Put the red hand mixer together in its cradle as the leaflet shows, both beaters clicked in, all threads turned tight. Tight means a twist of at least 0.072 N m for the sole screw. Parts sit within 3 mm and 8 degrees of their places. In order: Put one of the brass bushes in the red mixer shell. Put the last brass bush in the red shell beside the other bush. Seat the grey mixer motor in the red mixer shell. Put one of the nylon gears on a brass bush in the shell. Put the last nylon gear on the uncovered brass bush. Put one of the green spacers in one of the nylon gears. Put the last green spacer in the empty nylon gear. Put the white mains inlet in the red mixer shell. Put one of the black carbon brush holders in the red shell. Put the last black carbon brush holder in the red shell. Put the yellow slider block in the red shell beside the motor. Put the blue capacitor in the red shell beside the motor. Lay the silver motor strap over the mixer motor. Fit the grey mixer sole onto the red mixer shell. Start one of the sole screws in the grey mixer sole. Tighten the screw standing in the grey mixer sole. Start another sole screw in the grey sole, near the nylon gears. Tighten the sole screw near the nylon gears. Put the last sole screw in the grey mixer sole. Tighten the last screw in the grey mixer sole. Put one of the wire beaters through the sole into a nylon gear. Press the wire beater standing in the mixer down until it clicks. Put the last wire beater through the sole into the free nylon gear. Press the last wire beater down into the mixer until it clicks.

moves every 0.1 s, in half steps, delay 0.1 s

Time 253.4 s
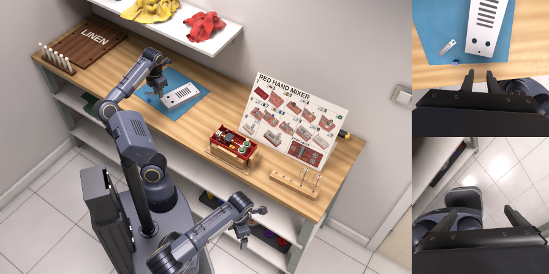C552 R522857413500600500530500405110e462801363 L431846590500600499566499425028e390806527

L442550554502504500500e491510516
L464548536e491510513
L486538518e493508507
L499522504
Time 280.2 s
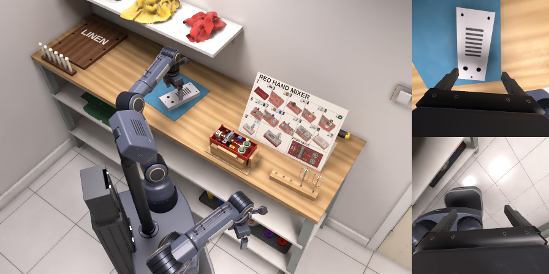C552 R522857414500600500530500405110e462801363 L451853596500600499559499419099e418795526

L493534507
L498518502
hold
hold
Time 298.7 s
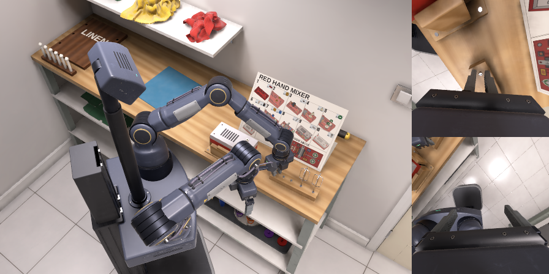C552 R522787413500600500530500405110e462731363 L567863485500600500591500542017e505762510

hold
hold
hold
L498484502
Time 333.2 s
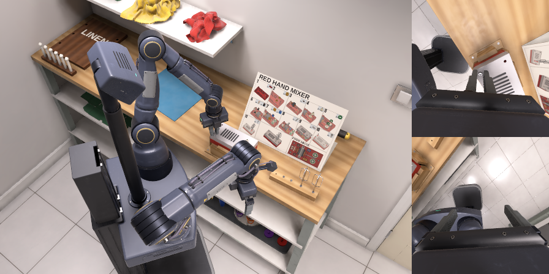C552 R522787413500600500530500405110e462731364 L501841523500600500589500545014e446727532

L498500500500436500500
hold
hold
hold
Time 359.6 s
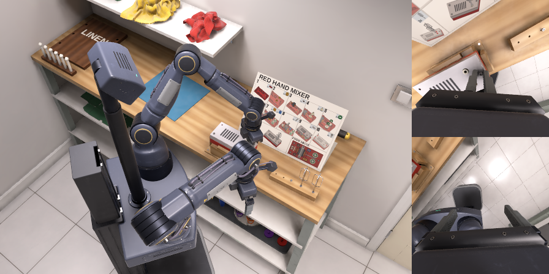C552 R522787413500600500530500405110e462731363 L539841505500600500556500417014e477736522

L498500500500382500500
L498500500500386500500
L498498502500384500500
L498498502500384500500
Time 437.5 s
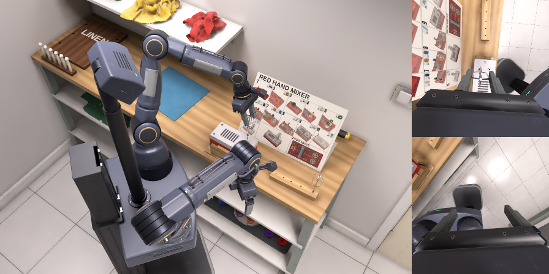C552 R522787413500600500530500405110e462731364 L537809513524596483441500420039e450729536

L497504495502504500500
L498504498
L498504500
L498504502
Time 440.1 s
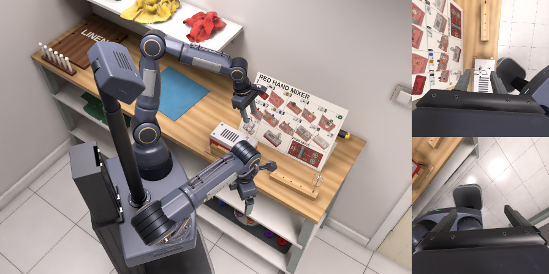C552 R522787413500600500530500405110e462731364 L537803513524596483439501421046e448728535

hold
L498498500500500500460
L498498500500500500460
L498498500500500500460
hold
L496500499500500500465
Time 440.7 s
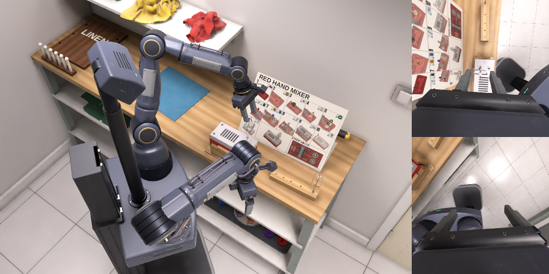C552 R522787413500600500530500405110e462731364 L537803513524596483439501421029e448728535

hold
hold
L498498500
hold
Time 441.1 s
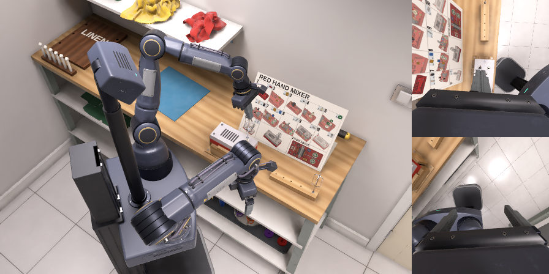C552 R522787413500600500530500405110e462731364 L537803513524596483439501421000e448728535

L496500499507500507500
L496500501513500517500
L496502501516500524500
L495502503518500524500
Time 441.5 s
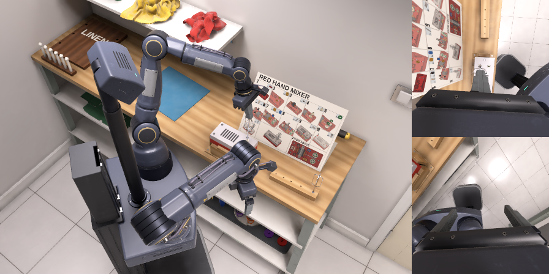C552 R522787413500600500530500405110e462731364 L537803513515598489439501421000e454730534

L493500503516500522500
L494500501513500517500
L496500499506500509500
hold
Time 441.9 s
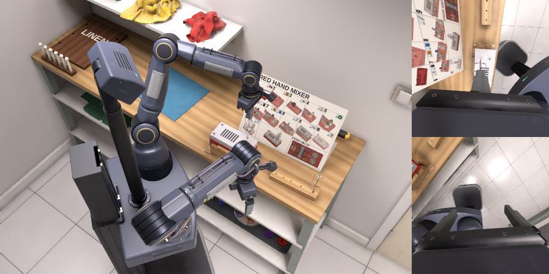C552 R522787413500600500530500405110e462731363 L536803513501600500439500421000e461731532

L498498502
hold
hold
L498504500
L498508500
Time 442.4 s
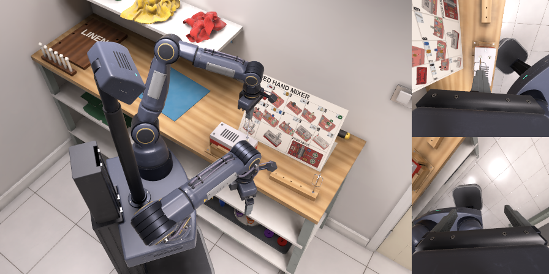C552 R522787413500600500530500405110e462731363 L536803513500600500439500421000e461731532

L498510500
L498510500
L496514501
L496518501
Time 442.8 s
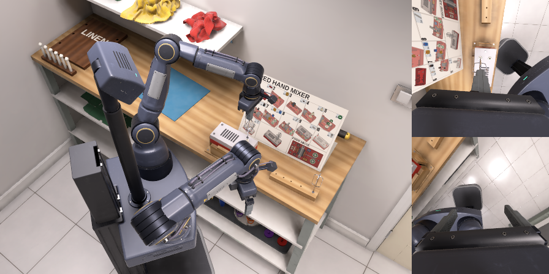C552 R522787413500600500530500405110e462731364 L536805513501600500439500421000e461731533

L498518502
L498518502
L496520501
L496524501
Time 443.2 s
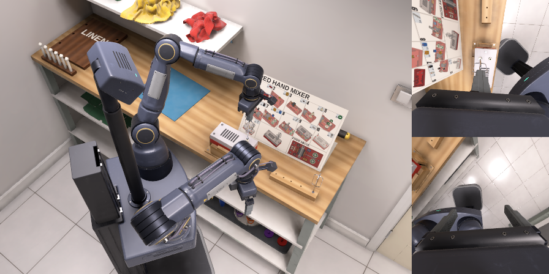C552 R522787413500600500530500405110e462731364 L536806513501600500439501421000e462731533

L496528501
L495532503
hold
hold
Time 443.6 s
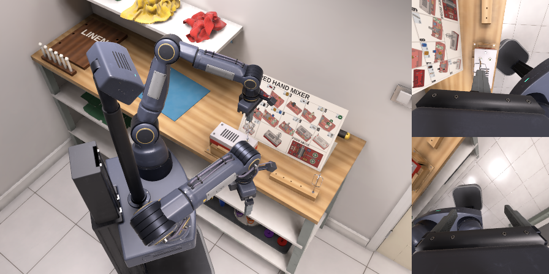C552 R522787413500600500530500405110e462731364 L536808513501600500439501421000e462732533

hold
L496520501
L496518501
L496506501
L496494501
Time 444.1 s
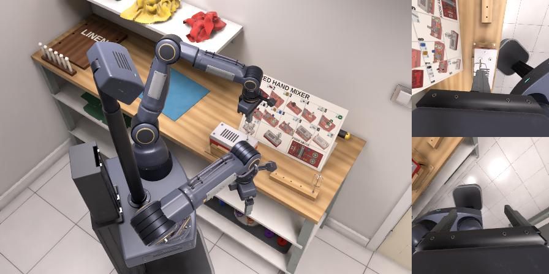C552 R522787413500600500530500405110e462731364 L536808513501600500439500421000e462732533

L500478500
L503464496
L518458481498500498500
L540458465497500495510
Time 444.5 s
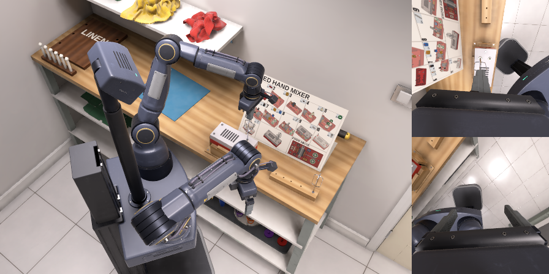C552 R522787413500600500530500405110e462731363 L538802512501600499439500421000e463731532

L566472448493498493500
L585486436492496488538
L592500429491496486500
L592508429491498486540
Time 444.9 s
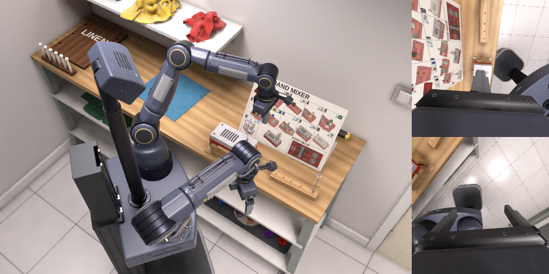C552 R522787413500600500530500405110e462731363 L555798498508599494441500419014e476736526

L590516429489498483534
L590522430489496483500
L589526432489496483500
L592534431488496481500
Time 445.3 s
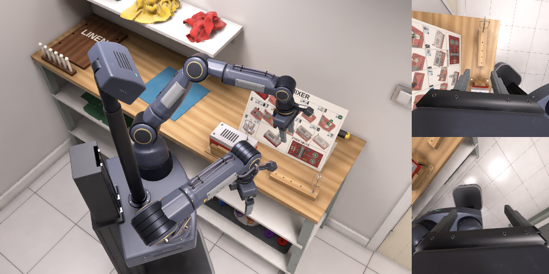C552 R522787413500600500530500405110e462731363 L576803483519597486443500418048e491745517

L587538434489496482500
L582544437489496483500
L580554439491496486500
L574562446493498486500
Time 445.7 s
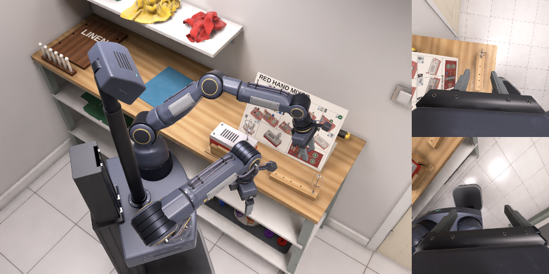C552 R522787413500600500530500405110e462731363 L594813468530593480445500417048e503758507

L555564458494498489500
L536562475494498491500
L517550487
L504534499499500496500
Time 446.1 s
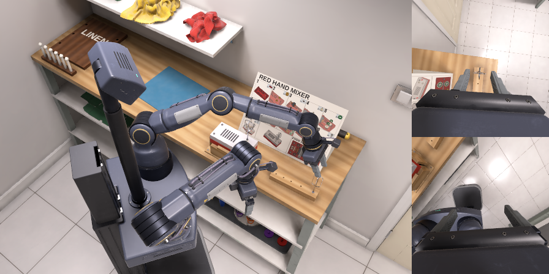C552 R522787413500600500530500405110e462731363 L603827461535591477446500416048e509768502

L500516502
hold
hold
hold
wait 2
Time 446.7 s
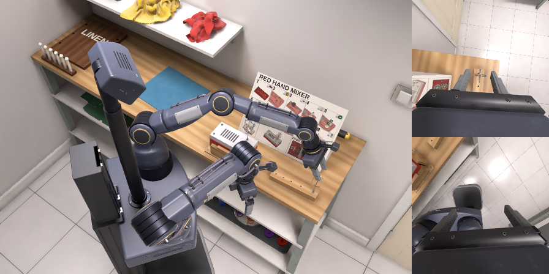C552 R522787413500600500530500405110e462731363 L604829462536590477446500416048e509768503

L495498503
hold
hold
hold
L496506501
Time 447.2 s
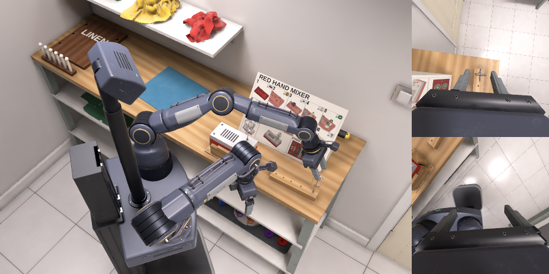C552 R522787413500600500530500405110e462731363 L604829462536590477446500416048e509768503

L495516503
L495524503
L498528502
L498528500
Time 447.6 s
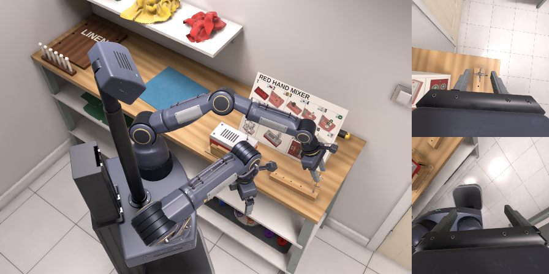C552 R522787413500600500530500405110e462731363 L603834462536590477446500416048e509769504

L498528500
L496524501
L496516501
L498506502
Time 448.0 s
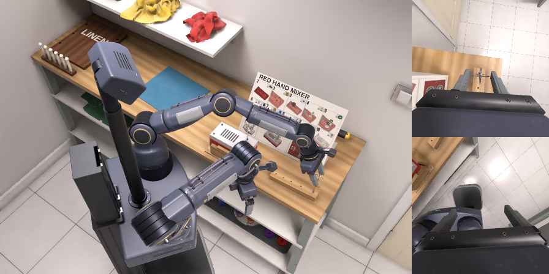C552 R522787413500600500530500405110e462731363 L603839462536590477446500416048e510771504

hold
hold
L498498502500500500486
hold
hold
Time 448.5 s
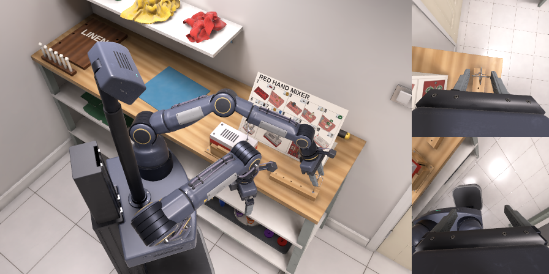C552 R522787413500600500530500405110e462731363 L603840462536590477446500416045e510771504

hold
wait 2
L496498501498500500493
hold
L498498502500500500504
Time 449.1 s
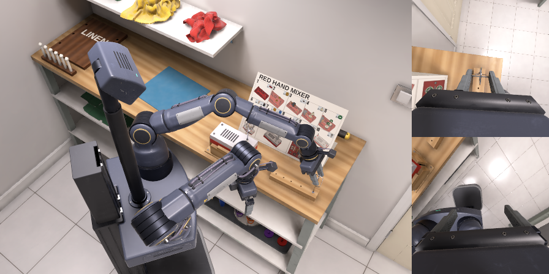C552 R522787413500600500530500405110e462731363 L603840462536590476446500416039e510771504

hold
hold
hold
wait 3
L496482501
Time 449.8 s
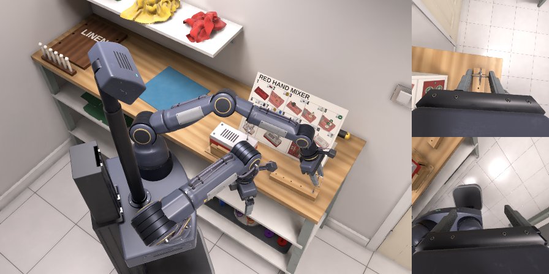C552 R522787413500600500530500405110e462731363 L603840462536590476446500416039e510771504

L496464501
L498448502
L495438503500498500500
L484422509500488500500e480462506
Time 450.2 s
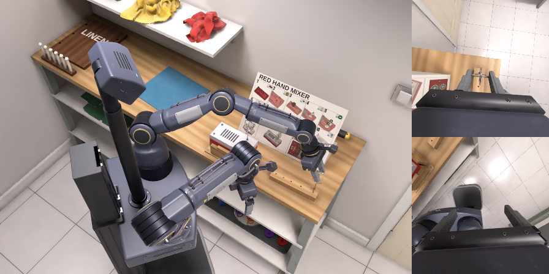C552 R522787413500600500530500405110e462731363 L603830462536590477446500416039e509768504

L470410518500474500500
L449412532500464500500
L432416543500456500500
L421426549500450500500
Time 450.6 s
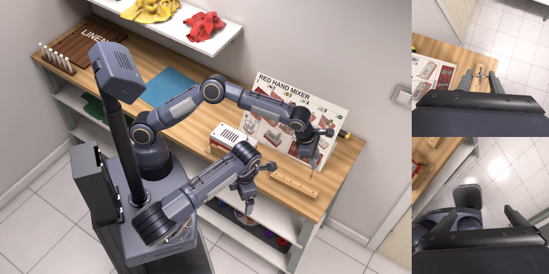C552 R522787413500600500530500405110e462731363 L593811468542590487469500405039e497750507

L416434552500444500500
L411442555500440502500
L407448557500440502500
L403452558502438500500
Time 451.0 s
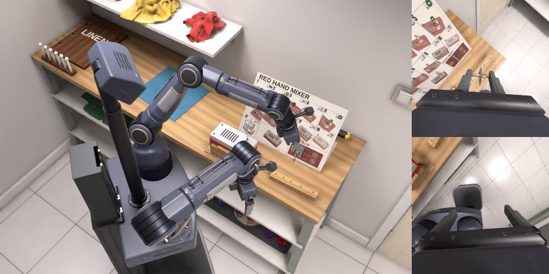C552 R522787413500600500530500405110e462731363 L575798480543590505512499401039e478733508

L400456559502436500500
L398462559500438502500
L396468560500442502500
L394476560502446502500
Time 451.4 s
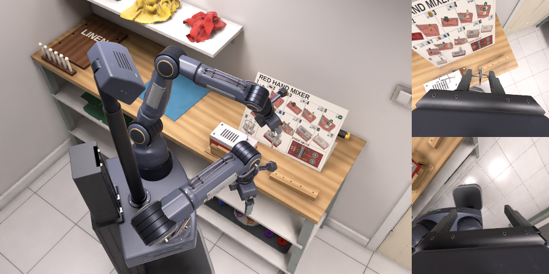C552 R522787413500600500530500405110e462731363 L553790493537590523555499416039e460725510

L396484558502450502500
L408500551500460502500
L422516541500470500500
L450536527502480500500
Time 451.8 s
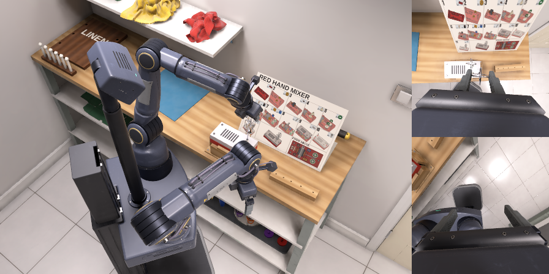C552 R522787413500600500530500405110e462731364 L533790504528590533578499437039e447722515

L475554513502488502500
L491568504500494502500
L496572501
L496556499
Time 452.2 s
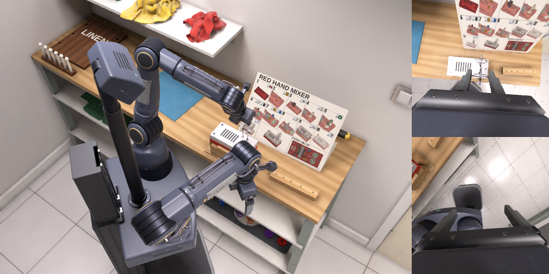C552 R522787413500600500530500405110e462731364 L530804506525590535582500442039e449722514

L498536500
L498516500
hold
hold
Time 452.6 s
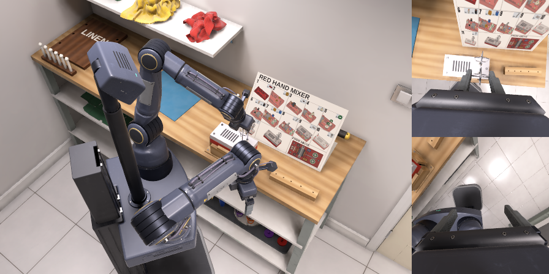C552 R522787413500600500530500405110e462731364 L530809506525590535581500442039e451723514

hold
hold
hold
hold
L498500500
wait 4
L498500502500502500500
L498502502
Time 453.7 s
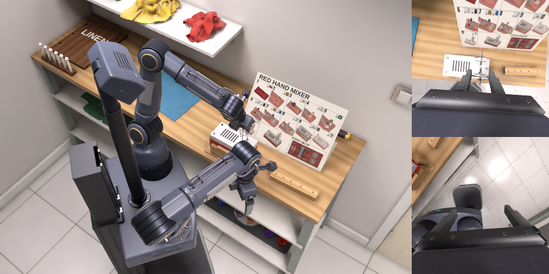C552 R522787413500600500530500405110e462731364 L530809505525590535581500441039e451723513

L498502502
L498502502
L498504502
L498506500
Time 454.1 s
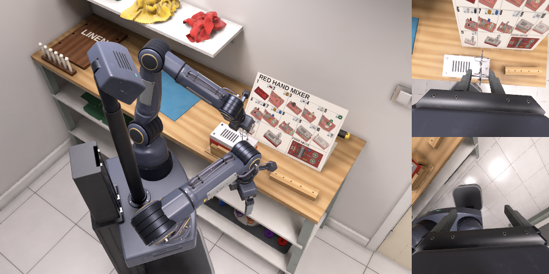C552 R522787413500600500530500405110e462731364 L530810506525590535581500441039e451723513

L498508500
L496510501
L496510501
L498508500
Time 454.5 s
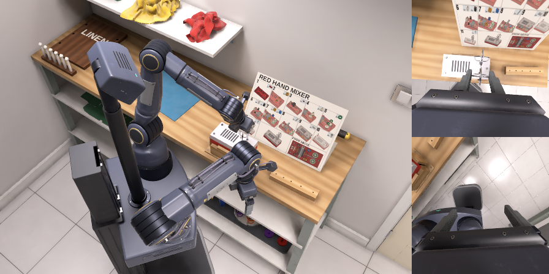C552 R522787413500600500530500405110e462731364 L530812506525590535581500441039e452723513

L498508500
hold
hold
hold
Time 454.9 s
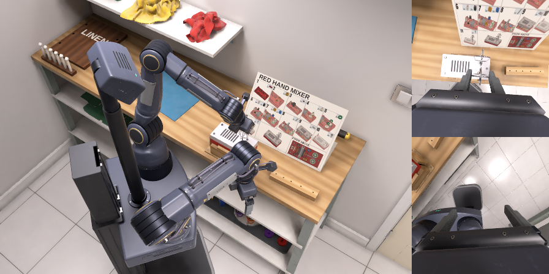C552 R522787413500600500530500405110e462731364 L530813506525590535581500441039e452723513

L498500502500500500510
L498496502500500500507
L498486502
L496474499
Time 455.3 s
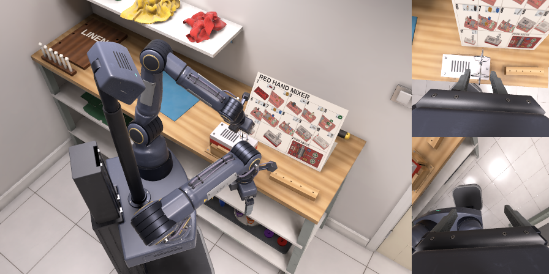C552 R522787413500600500530500405110e462731364 L530812506525590535581500441049e452723513

L496466499
L498460500
L498466500
L498472500
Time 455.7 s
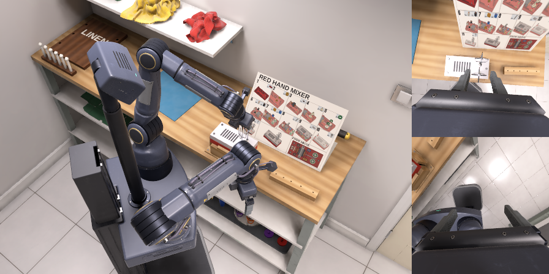C552 R522787413500600500530500405110e462731364 L530804506525590535581500441046e449722514

L498486502
hold
hold
L498498502500500500460
L498498500500500500460
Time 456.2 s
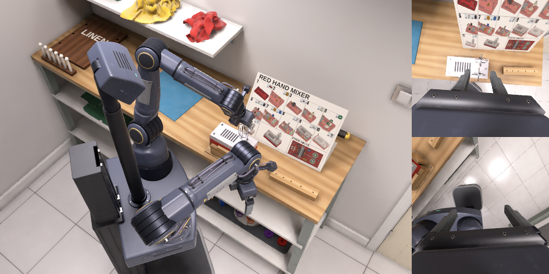C552 R522787413500600500530500405110e462731364 L530803506525590535581500441046e448722515

L498498500500500500460
L496500499500500500462
hold
hold
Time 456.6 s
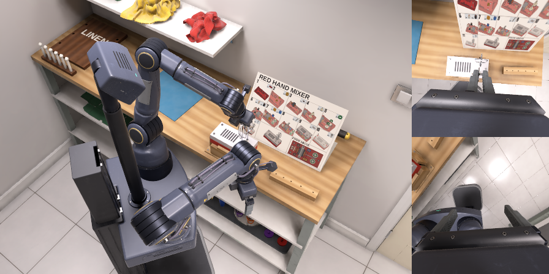C552 R522787413500600500530500405110e462731364 L530803506525590535581500441001e448722515

L498498502498500502500
L498500502491500506500
L498502500483500511500
L498504500476500516500
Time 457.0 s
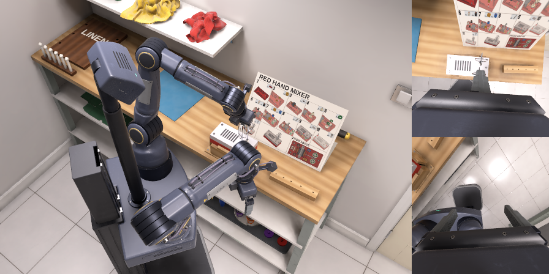C552 R522787413500600500530500405110e462731364 L530803506521593529581500441000e449723516

L496502499474500519500
L496502499473500521500
L496500497472500519500
L496500497474500515500
